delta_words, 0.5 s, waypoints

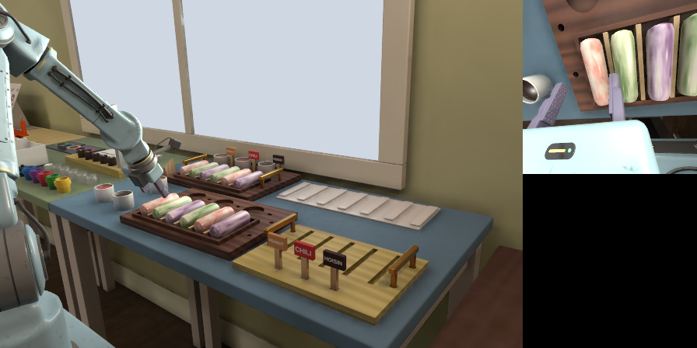R -261 339 1002, 28 88 38, 80 0 -60, 66. Base. Camera 415, -1 29 96, 100 5 0

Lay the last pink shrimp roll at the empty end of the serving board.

R right 9 near 82 tipnear 9 cw 1 tipleft 7 B500500500
